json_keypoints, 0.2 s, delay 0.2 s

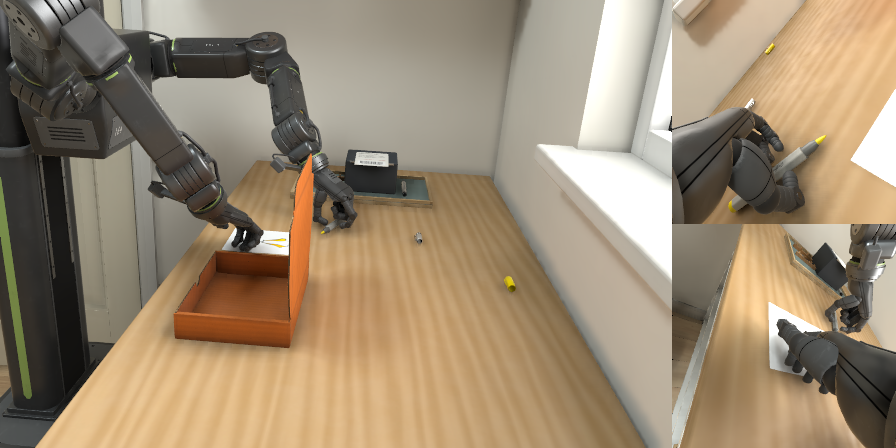R 388 -266 -1, 1 1 -100, 50 86 2, 0, tips 54 80 67, 19 67 89, 4 71 93, -11 66 89, -27 58 76. L 566 -105 3, 4 -5 -100, -93 36 -5, 15, tips 14 -20 90, 14 -59 92, 6 -37 62, -8 -34 55, -18 -32 50. Base. Camera 626 -1259 443, -5 94 -35, 100 7 5
{"right": {"points": [386.7, -267.2, 118.9, 383.1, -274.3, -1.3, 393.1, -257.0, -0.9], "thumb": [54.0, 80.5, 66.6], "index": [19.5, 67.2, 88.6], "middle": [4.2, 71.1, 93.1], "ring": [-11.3, 65.8, 89.0], "little": [-26.7, 57.7, 76.4]}, "left": {"points": [561.5, -98.8, 123.0, 549.5, -98.3, 2.4, 581.9, -111.0, 4.1], "thumb": [13.5, -20.2, 90.3], "index": [14.1, -58.7, 91.5], "middle": [5.6, -36.5, 62.2], "ring": [-8.3, -33.9, 55.4], "little": [-18.2, -32.2, 49.7]}, "base": [0.0, 0.0, 0.000]}

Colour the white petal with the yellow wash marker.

{"right": {"points": [388.2, -266.4, 113.9, 383.2, -274.8, -6.1, 393.2, -257.5, -6.1], "thumb": [54.6, 80.4, 66.0], "index": [19.5, 67.1, 88.6], "middle": [4.0, 78.6, 97.3], "ring": [-11.4, 65.7, 88.9], "little": [-27.0, 57.3, 76.6]}, "left": {"points": [555.1, -114.7, 122.1, 545.3, -109.7, 1.4, 577.8, -122.5, 3.3], "thumb": [13.6, -19.3, 90.3], "middle": [5.7, -36.5, 62.3], "ring": [-8.3, -33.8, 55.4], "little": [-18.0, -32.2, 49.8]}, "base": [0.2, 0.1, 0.000]}
